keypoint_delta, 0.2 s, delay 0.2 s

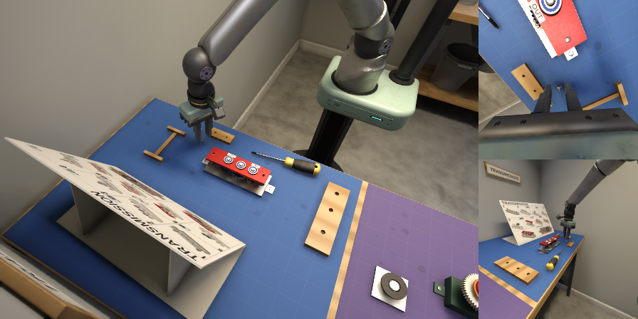R -77 588 548, -1 100 -2, -78 -3 -62, 24. Camera 1496, 4 79 61, 100 -5 0

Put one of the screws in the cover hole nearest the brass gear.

R496511506500500497499500499
